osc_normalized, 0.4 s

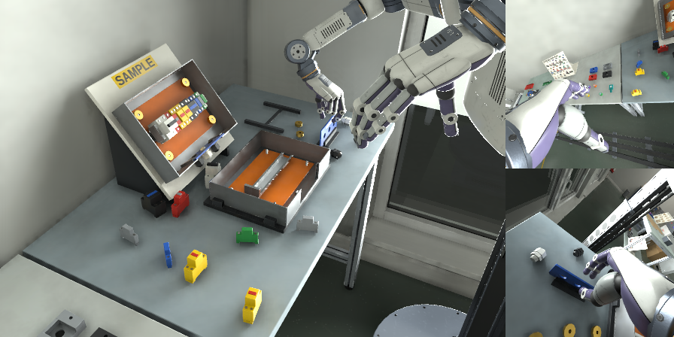R 347 -451 81, -3 3 -100, -86 50 5, 24, tips 15 27 125, 24 66 125, 6 66 126, -10 40 66, -21 39 60. L 414 333 514, 0 0 -100, -100 0 0, 96, tips 15 12 123, 21 -106 124, 4 -106 125, -13 -107 122, -28 -104 102. Base. Camera 624 859 837, -3 -81 -59, -100 3 0

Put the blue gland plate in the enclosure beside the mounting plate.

[0.001, 0.002, -0.101, 0.000, 0.000, 0.000, 0.49, 0.000, 0.000, 0.000, 0.000, 0.000, 0.000, 0.000, 0.000, 0.000, 0.000, 0.000, 0.000, 0.000, 0.000, 0.000, 0.000, 0.000, 0.000, 0.000, 0.000, 0.000, -1.00, 0.000, 0.000, 0.000, 0.000, 0.000, 0.000, 0.000, 0.000, 0.000, 0.000, 0.000, 0.000, 0.000, 0.000, 0.000, 0.000, 0.000, 0.000]
